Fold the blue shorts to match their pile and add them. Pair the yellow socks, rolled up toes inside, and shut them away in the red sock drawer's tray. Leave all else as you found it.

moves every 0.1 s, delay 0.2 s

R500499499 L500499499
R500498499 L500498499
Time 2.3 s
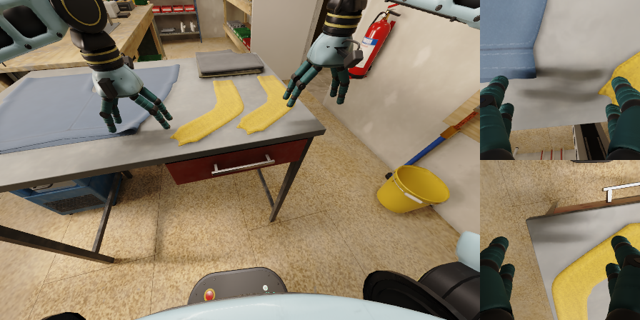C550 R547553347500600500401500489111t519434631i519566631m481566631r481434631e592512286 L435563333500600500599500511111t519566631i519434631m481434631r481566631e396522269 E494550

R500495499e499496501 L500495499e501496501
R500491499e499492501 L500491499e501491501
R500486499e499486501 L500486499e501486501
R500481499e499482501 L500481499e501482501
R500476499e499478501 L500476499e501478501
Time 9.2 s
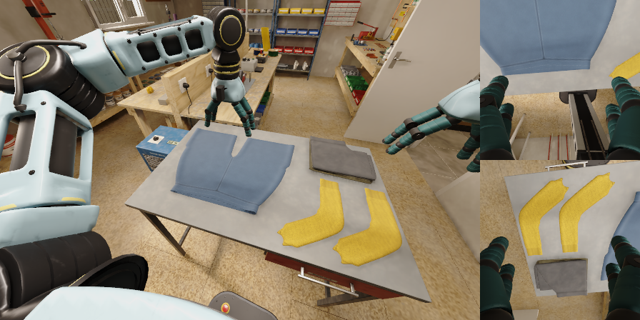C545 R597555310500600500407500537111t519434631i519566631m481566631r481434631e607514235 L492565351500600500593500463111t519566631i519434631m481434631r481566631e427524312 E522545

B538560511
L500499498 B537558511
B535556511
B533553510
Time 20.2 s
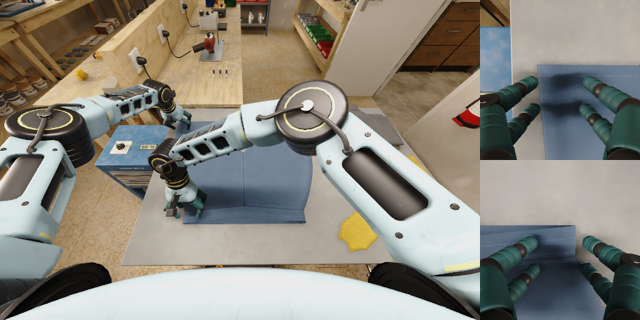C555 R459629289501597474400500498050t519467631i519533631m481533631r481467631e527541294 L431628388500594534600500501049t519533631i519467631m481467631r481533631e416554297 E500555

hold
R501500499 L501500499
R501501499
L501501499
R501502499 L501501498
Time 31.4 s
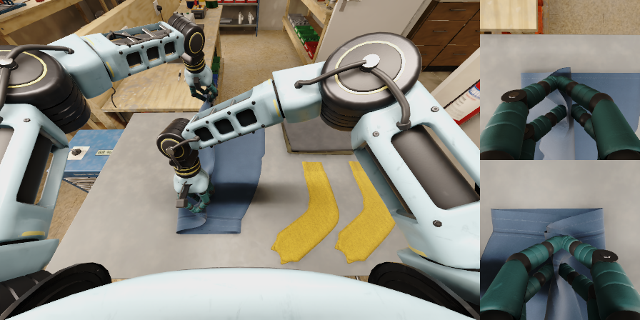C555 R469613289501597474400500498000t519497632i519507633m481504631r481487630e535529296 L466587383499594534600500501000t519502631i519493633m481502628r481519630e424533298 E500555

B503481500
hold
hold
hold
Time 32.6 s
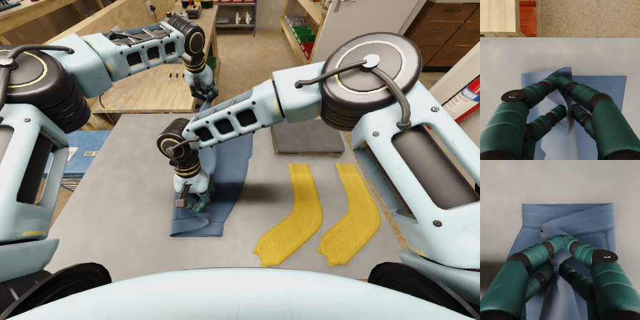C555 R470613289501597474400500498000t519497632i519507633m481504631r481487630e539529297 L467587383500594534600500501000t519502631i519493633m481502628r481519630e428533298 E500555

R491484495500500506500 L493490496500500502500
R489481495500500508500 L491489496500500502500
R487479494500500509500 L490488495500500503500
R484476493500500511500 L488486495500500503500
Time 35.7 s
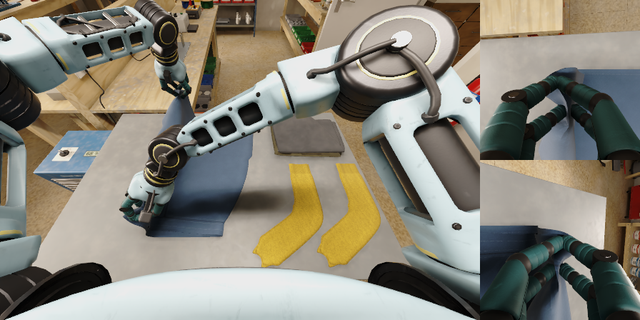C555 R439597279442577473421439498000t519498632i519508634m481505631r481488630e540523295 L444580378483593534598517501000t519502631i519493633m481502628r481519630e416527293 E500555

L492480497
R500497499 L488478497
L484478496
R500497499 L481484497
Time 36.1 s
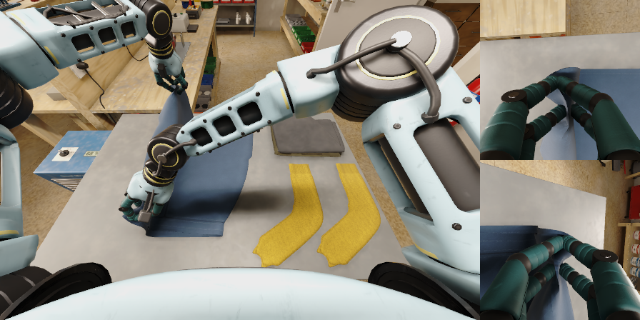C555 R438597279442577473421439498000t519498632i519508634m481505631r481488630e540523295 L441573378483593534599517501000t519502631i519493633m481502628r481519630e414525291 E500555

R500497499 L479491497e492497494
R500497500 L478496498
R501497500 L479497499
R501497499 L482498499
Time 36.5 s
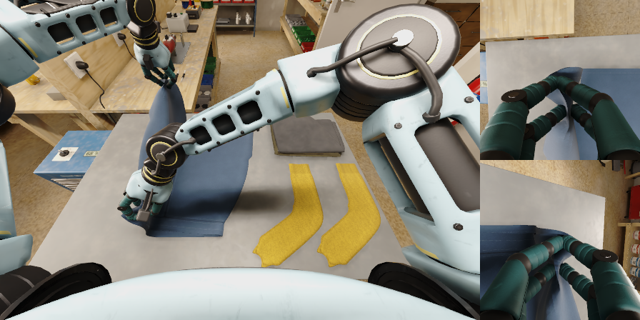C555 R438596279442577473421439498000t519498632i519508634m481505631r481488630e540523295 L435569377484593534599517501000t519502631i519493633m481502628r481519630e412524290 E500555

L487499498
L492500498
L498500498
R503500499 L504501499
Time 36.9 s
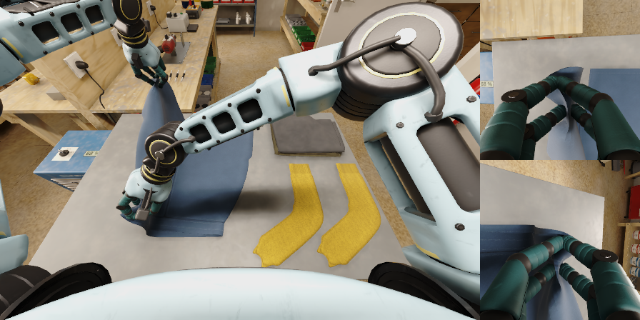C555 R438595279442577473421439498000t519498632i519508634m481505631r481488630e541523295 L429569377484593534599517501000t519502631i519493633m481502628r481519630e408524288 E500555

R504502499 L509503499501500501500
R506503499500500501500 L513505500
R506504499 L515507500
R507505499 L517508500501500500500
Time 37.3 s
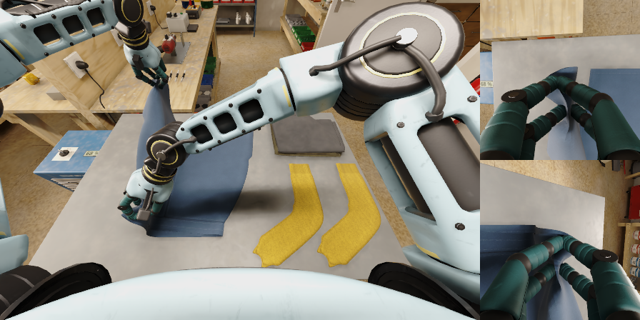C555 R439596279442577472421439498000t519498632i519508634m481505631r481488630e541523295 L430570377483592534598518501000t519502631i519493633m481502628r481519630e409524288 E500555

R508506498 L519510500502500501500
R509507498 L522512500
R511508498 L526515500502500501500e513502507
R512509498e506500501 L529517500502500501500e515502508
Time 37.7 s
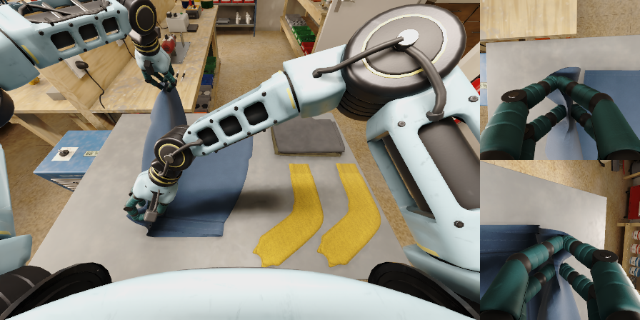C555 R441598279441576472421439498000t519498632i519508634m481505631r481488630e542523296 L436573378482592536598518502000t519502631i519493633m481502628r481519630e411525289 E500555

R514510499500500501500e506499501 L532520499503501502500
R514511499 L535522499504501502500
R515512499 L537524498504501502500
R516513498 L538525499504501502500
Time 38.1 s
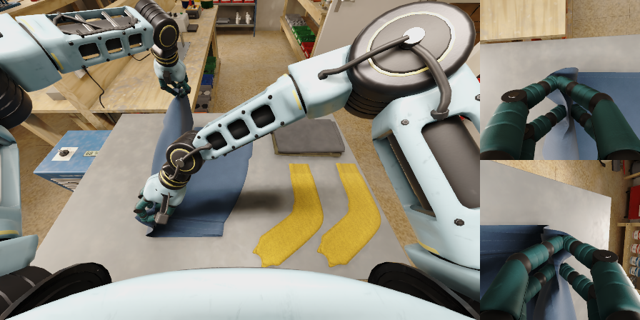C555 R445601279441576472422438499000t519498632i519508634m481505631r481488630e544523296 L445580378481590538598520502000t519502631i519493633m481502628r481519630e415525292 E500555

R516513499 L538526498504501503500
R516513498500500501500 L538527499504501503500
R515513498 L538527498504501502500e528510510
R515512498 L535526499504501502500
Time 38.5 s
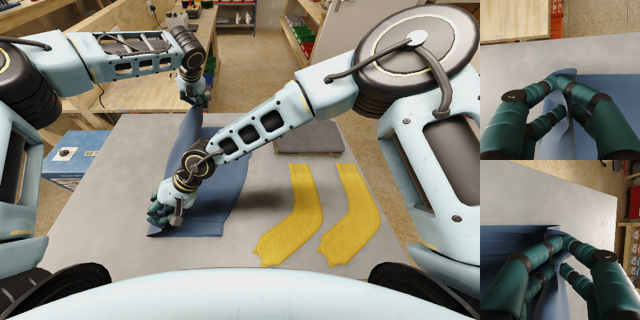C555 R450607279440575473422437498000t519498632i519508634m481505631r481488630e548524297 L460590379478588543597524502000t519502631i519493633m481502628r481519630e424529296 E500555

R514511498 L533524498504502502500
R513510498 L530522499504501502500
R512510499 L527521498503501502500
R510509498 L523519499503501502500
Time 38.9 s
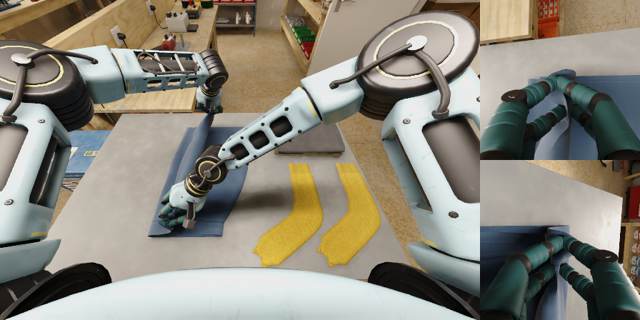C555 R454610279440575473423437499000t519498632i519508634m481505631r481488630e550525298 L470598379476585546597526502000t519502631i519493633m481502628r481519630e431531299 E500555

R509507498500500501500 L520516499
R507506498 L517514499503501501500
R506505499t500518490i500469481m500476485r500522489 L515511498
R505504499t500521487i500465476m500472481r500526485 L512510499502500501500
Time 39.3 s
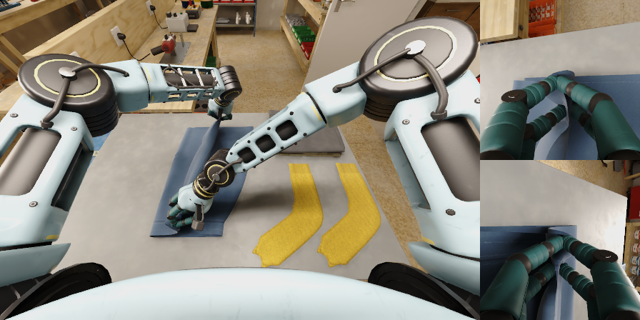C555 R458613279439574473423436499000t519498632i519508634m481505631r481488630e552526299 L478605379475583549596528502000t519502631i519493633m481502628r481519630e438536301 E500555

R504503498t500523485i500462472m500469477r500530482 L510508499
R503502498t500526483i500459469m500466474r500533479 L506505499
Rt500528480i500456464m500463469r500536475 L503502499501500500500
Ri500455462m500462468r500537474
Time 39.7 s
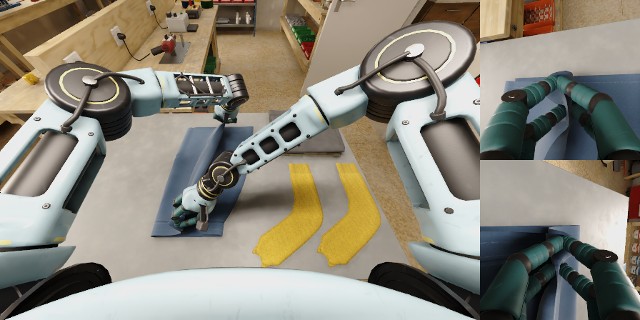C555 R460615279439574473423436499000t519498631i519507634m481504631r481488630e553527299 L482609379474582550596529502000t519502631i519493633m481502628r481519630e443539301 E500555

hold
Rt500528480 L500499499
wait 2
R502500498500500501500 L502500499501501502500
R503501498501500502500 L503501499502501503500
R505501498501500503500 L505502499503502504500
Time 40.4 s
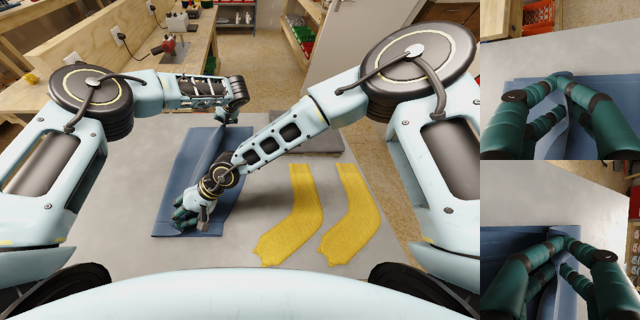C555 R460615279439574473423436499000t519499631i519507634m481504631r481488630e553527299 L482609379474582551596529502000t519502631i519493633m481502628r481519630e443539301 E500555

R506501498501500503500 L506503499504502505500
R508502498500500504500 L508504499505503507500
R510503498500500505500 L509505499506503509500e516511500
R512504498500501506500 L511506499506504511500e518516500
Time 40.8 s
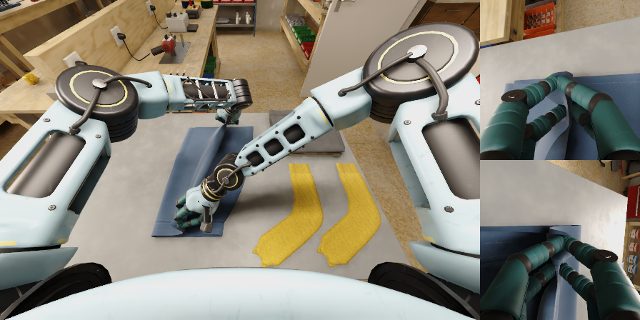C555 R461615279437573473425434498000t519499631i519507634m481504631r481488630e555528300 L484610379471580553594533501000t519502631i519493633m481502628r481519630e446540301 E500555

R513504498501501507500 L513507499507504512500e518521499
R514504498501501508500 L513509499508504513500e520524498
R514504498501501508500e519514501 L514510498509504513500e521525497
R514505498501501508500e528523501 L513509499509505514500e522526494
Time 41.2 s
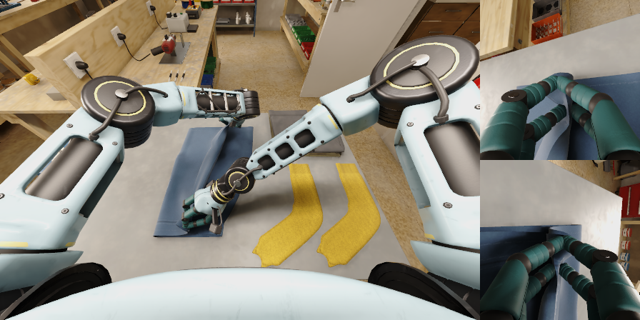C555 R465617279432568474429429499000t519499631i519507634m481504631r481488630e561531301 L487612379465572560589545499000t519502631i519493633m481502628r481519630e451545301 E500555

R514505499501501507500e531526500 L513508499508505513500e521525494
R513505498501501507500 L512508499508505512500e518524493
R512504498501501506500 L511506499507504510500e516523493
R509504497501500505500 L508506499506503509500e514521492
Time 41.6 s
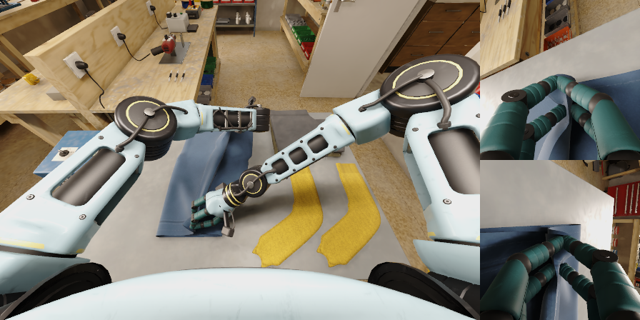C555 R470618279425562476436423499000t519499631i519507634m481504631r481488630e570537301 L491615380457559568581559499000t519502631i519493633m481502628r481519630e458552300 E500555

R507503498501500504500 L506505499505502507500e514519493
R505502498500500503500 L505504499504502506500e511514493
R504501498500500502500 L504502499503502505500e507511494
R502500498500500502500
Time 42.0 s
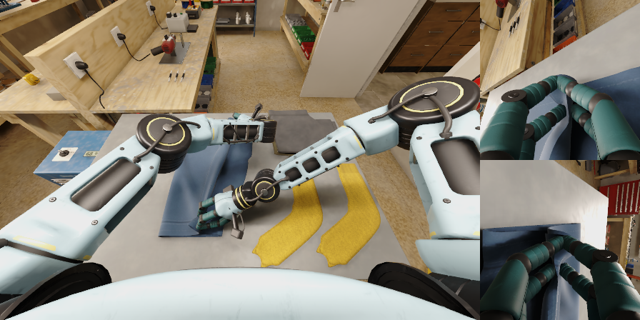C555 R473620279421557477442418499000t519499631i519507634m481504631r481488630e579545300 L495618380454549574573568501000t519502631i519493633m481502628r481519630e464561297 E500555

hold
hold
L499500499501500500500
hold
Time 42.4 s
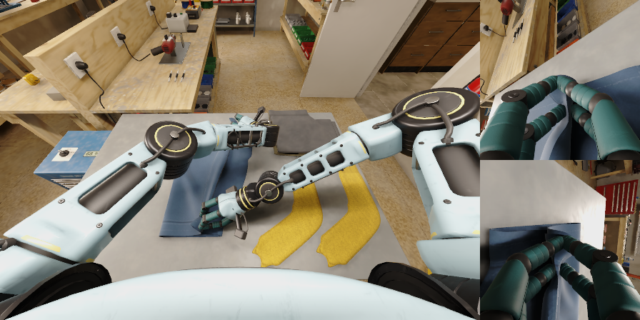C555 R474620279419555477444417499000t519499631i519507634m481504631r481488630e581547300 L496618380453546575571571501000t519502631i519493633m481502628r481519630e465562297 E500555

hold
L499499499
Rt500527481i500456464m500463469r500536475 Lt500473480i500543465m500530474r500464479
Rt500513490i500471479m500477483r500524486 L499498499t500487490i500528480m500516487r500475488
R500499498t500487499i500502495m500506497r500498498 L500498499t500513499i500497496m500487501r500498499
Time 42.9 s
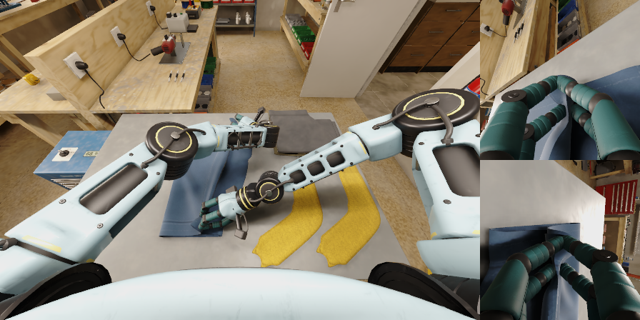C555 R474620279419555477444417499000t519499631i519507634m481504631r481488630e581547300 L496618380453545576570571501000t519502631i519493633m481502628r481519630e465563296 E500555

R501498498t500472500i500524498m500527500r500480501 L501498499t500527500i500476498m500467503r500513501
R501497498i500527499m500530500r500476502 L501498499i500473500m500465503r500518502
R501497499t500481501r500478502 L501498499t500519500
R501498499t500491500m500510500r500491501 L501497499t500509500m500489500r500507501
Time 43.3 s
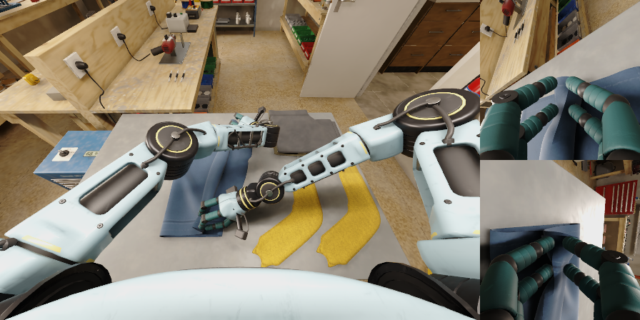C555 R475620279420555477444417499020t519480631i519517631m481518631r481479630e582547300 L496618380453545576570571502020t519520631i519483631m481484631r481522630e465563296 E500555

R501498499i500504500r500498500 L501497499
R501498499r500501500 L501497499
R501498499m500499500 L501498499
R501497499r500501500 L501498499
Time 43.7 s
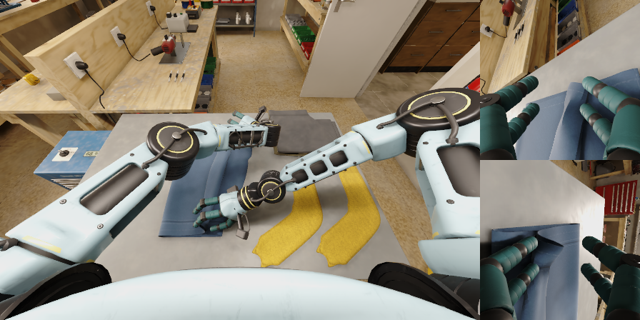C555 R475619279420555477444417499049t519467631i519533631m481534631r481465631e582546299 L497617380453545576571571501049t519533631i519468631m481467631r481533631e466563296 E500555

L501498499
R502497499 L502497498
R504497499500500499500 L508494497500500498500
R507496499 L514490495500500497500
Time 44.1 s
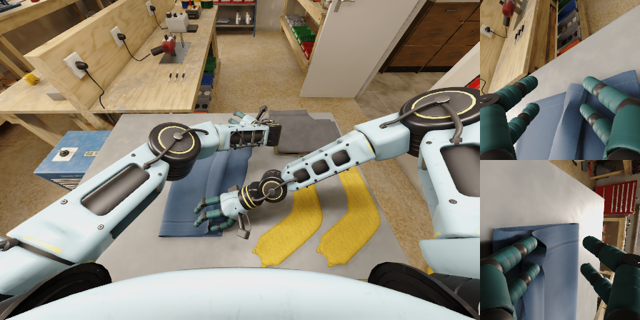C555 R476618279420555477444417499050t519467631i519533631m481533631r481466631e583546299 L498617380453545576571571501049t519533631i519467631m481467631r481533631e466563296 E500555

R509495498500500498500 L519488494499499495500
R510494498500500497500 L521486494499499495500
R511493499500500497500 L521485493499499494500
R513493499500500497500 L518483492499499493500
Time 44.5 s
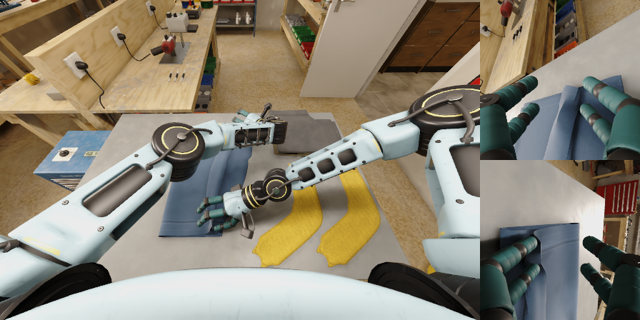C555 R479617279420556477443418499050t519467631i519533631m481533631r481466631e585544298 L503614379454548575573568501049t519533631i519467631m481467631r481533631e469562295 E500555

R515492499500500496500 L512481490497498491500
R516491499500500496500 L504479488496497490500
R516489499500500495500 L497476486494497489500
R516488499500500494500 L491473484492496487500
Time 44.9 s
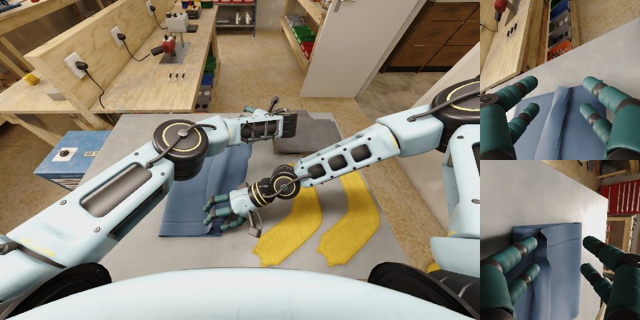C555 R484614279423559477439420499050t519467631i519533631m481533631r481466631e589540296 L509608376457554573579561501049t519533631i519467631m481467631r481533631e472559294 E500555

R517486499500499492500 L485469481491496485500
R517485500500499490500 L480467478490495483500
R518483502500500489500 L474467476489494482500
R517482504501500488500 L470468475488494482500e448485507
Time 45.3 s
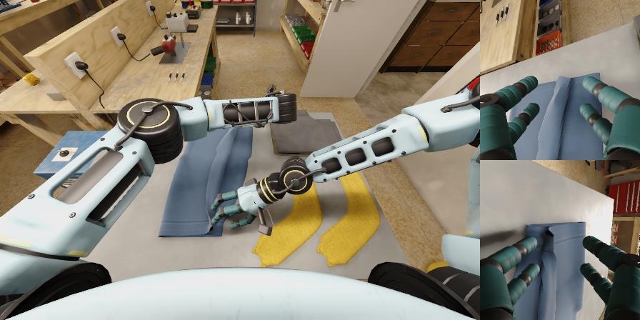C555 R490610279427565478434425499050t519467631i519533631m481533631r481466631e593533292 L507599370464566566588548500049t519533631i519467631m481467631r481533631e461552299 E500555

R517481505501500488500 L466471474487494482500e446488503
R516480506500499487500 L464475473487495483500e446491499
R515480507500499487500 L460481472487496487500
R514481508500500486500 L456484472488497490500
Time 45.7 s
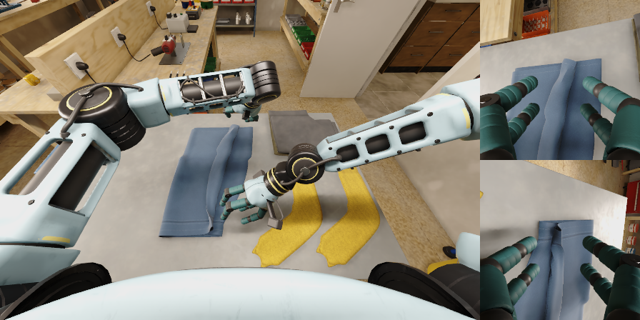C555 R497604281437574478424435498050t519467631i519533631m481533631r481466631e595522287 L497589362477581554596527500049t519533631i519467631m481467631r481533631e442546302 E500555

R512482508500500487500 L451487473488497493500
R510484508500500487500 L448489474488498494500
R509485508501500488500 L445490475489498495500e450501481
R508487508501500488500 L444491476489498495500e449500476
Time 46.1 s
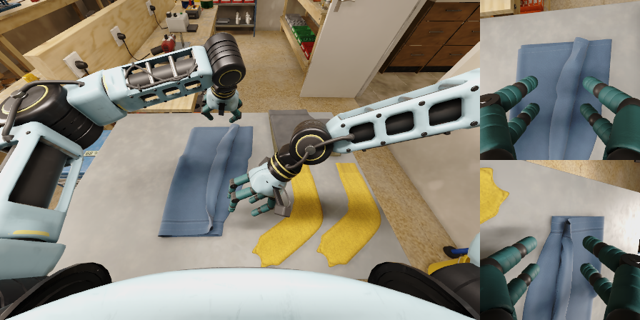C555 R503597284449583478415447498050t519467631i519533631m481533631r481466631e596515282 L483583352487590542599514501049t519533631i519467631m481467631r481533631e423545299 E500555

R507489508502500489500 L444493477490498495500
R505490508501500490500 L446495479490499496500
R504490507501500492500 L449496481491499496500
R504492507501501493500 L453497482492499497500
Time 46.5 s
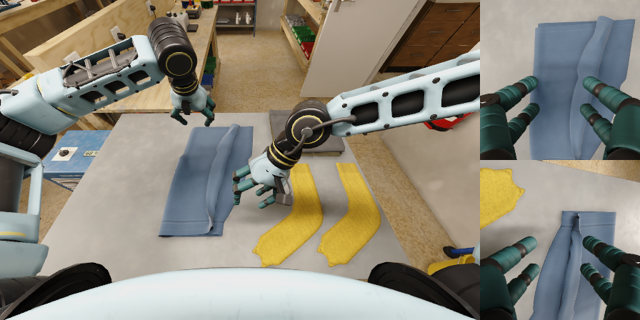C555 R506593287461590479409460498050t519467631i519533631m481533631r481466631e593509279 L464580344493595532600508501049t519533631i519467631m481467631r481533631e405545291 E500555

R504493506501501493500 L457498484493499497500
R503494506501500494500 L462498486494499498500
R502495505501500495500 L466499488495499498500
R502496504501500495500 L470499490496499498500
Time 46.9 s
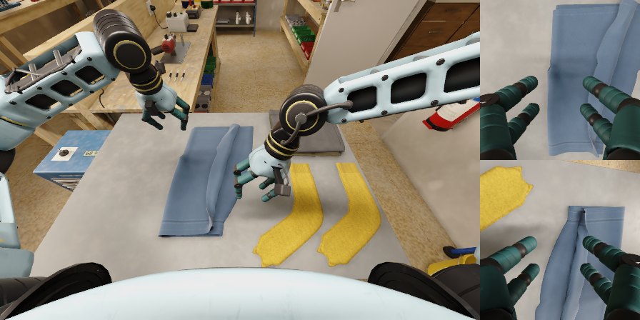C555 R508590290469593481405468498050t519467631i519533631m481533631r481466631e590506278 L448579338497597524600503501049t519533631i519467631m481467631r481533631e392547281 E500555

R502497503501500496500 L474499491496500498500
R502497503501500497500 L478499492497500499500
R501498502501500498500 L486499494
hold
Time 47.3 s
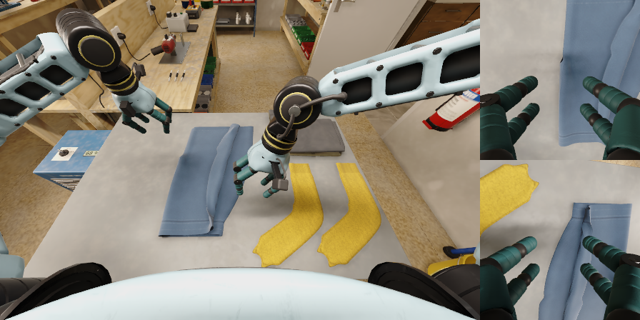C555 R508589292474595481404473498050t519467631i519533631m481533631r481466631e588504278 L438579334500598519600500501049t519533631i519467631m481467631r481533631e386547274 E500555

L499500498
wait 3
Rt500499500i500501500m500501500r500499500 L501499499t500501500i500498500m500499500r500501500
R498501500500500499500t500487500i500513500m500513500r500487500 L505500502500500499500t500513500i500487500m500487500r500513500e503497504
R494502501t500475500i500525500m500525500r500475500 L509502505499500499500t500525500i500475500m500475500r500525500
